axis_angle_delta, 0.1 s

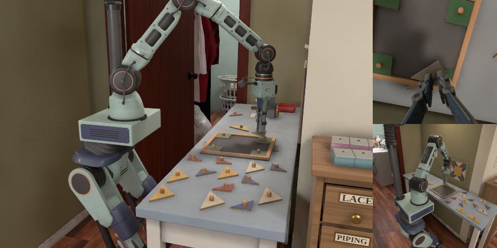R 515 176 73, 0 0 -100, -46 89 0, 12. Base. Camera 668 -1214 461, -30 92 -27, 95 31 0

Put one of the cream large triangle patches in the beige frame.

position: 1.3 -3.9 0.0; rotation: -0.64 -0.70 -0.32 0.4; gripper: 0.0
